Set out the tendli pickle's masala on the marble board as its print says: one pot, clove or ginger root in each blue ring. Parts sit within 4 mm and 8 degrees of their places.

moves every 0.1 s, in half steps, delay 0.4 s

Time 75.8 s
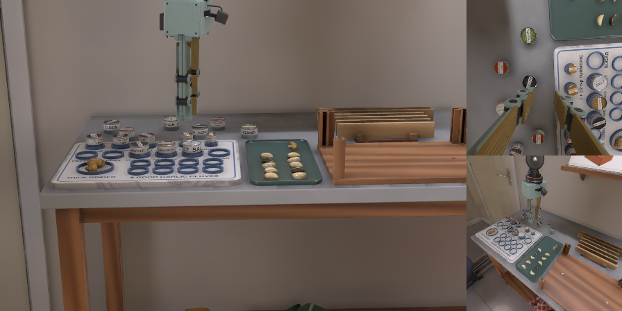C517 R474591669497600498483498401046e412433608

hold
hold
hold
R502506498
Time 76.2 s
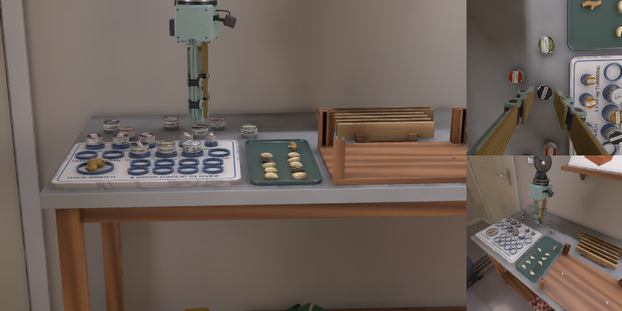C517 R477595674499600499486499401046e412438610

R504514498
R504526498
R500532500
R500528500
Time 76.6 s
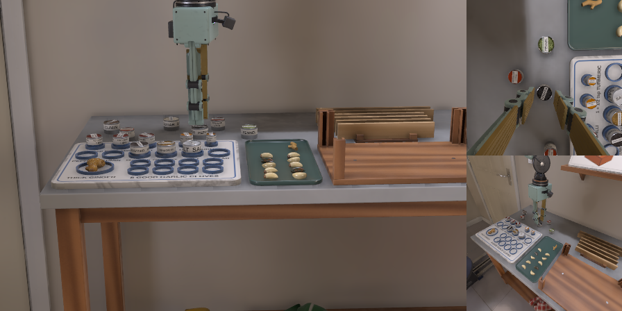C517 R477596674500600500486500401046e412437610

R500518500
R500508500
hold
hold
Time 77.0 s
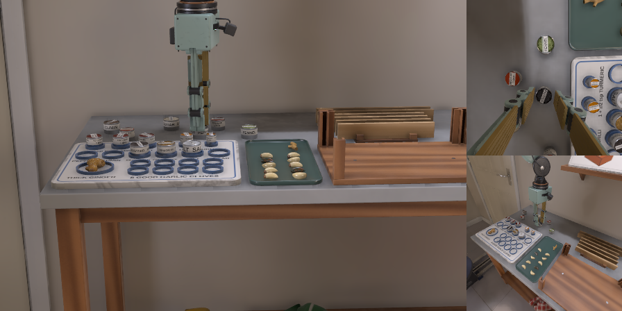C517 R478601674500600499486499401046e414441611

hold
R500500500500500498489
hold
hold
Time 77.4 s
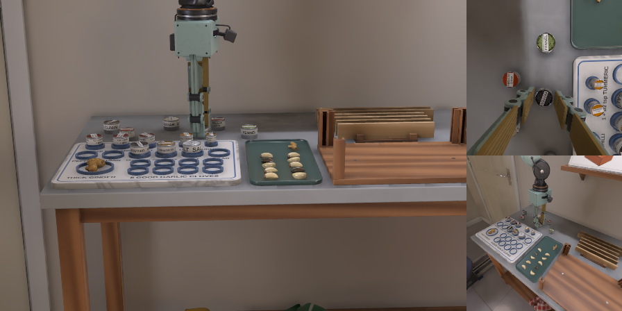C517 R478603674500600500486500401046e414442611

hold
hold
hold
R500490500
